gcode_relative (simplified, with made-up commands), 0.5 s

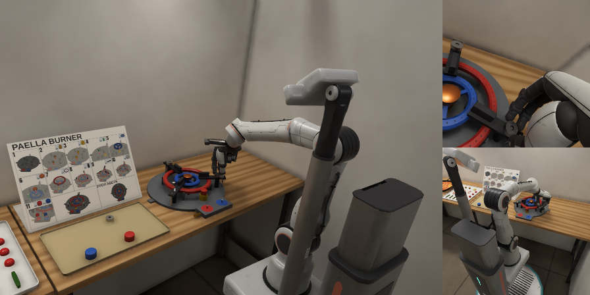R 552 -30 84, 4 -2 -100, 90 -43 4, 14, tips 12 48 175, 36 87 178, 9 82 176, -14 61 79, -31 59 72. Base. Camera -480 796 760, 72 -57 -39, -58 -81 12

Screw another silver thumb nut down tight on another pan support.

G91 G1 X0.0 Y0.0 Z0.0 A0.0 B0.0 C0.0 S38.7
M100 (thumb) 8.2 -14.5 1.2
M100 (index) -0.9 8.9 0.2
M100 (middle) 0.0 15.3 1.4
M100 (ring) 0.2 -3.6 6.6
M100 (little) 0.3 -3.6 5.6
